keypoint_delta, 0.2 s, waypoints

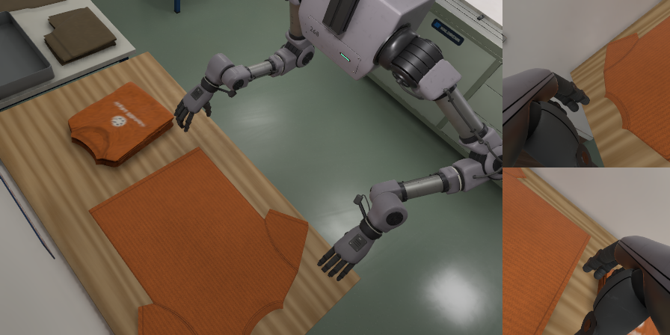R -18 1130 903, 0 100 0, -75 0 -66, 94, tips 15 -8 124, 25 101 126, 5 102 125, -16 102 122, -39 99 105. L 423 1062 398, 0 100 0, 75 0 66, 94, tips 15 8 124, 25 -101 126, 5 -102 125, -16 -102 122, -39 -99 105. Base. Camera 1362, 14 84 53, 99 -16 0

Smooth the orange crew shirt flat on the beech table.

R501500501485501488512499509t500510500i499490500m500489500r501489500l501493503 L498508524488500488514500511t500490500i499510500m500511500r501511500l501505502 B500500500
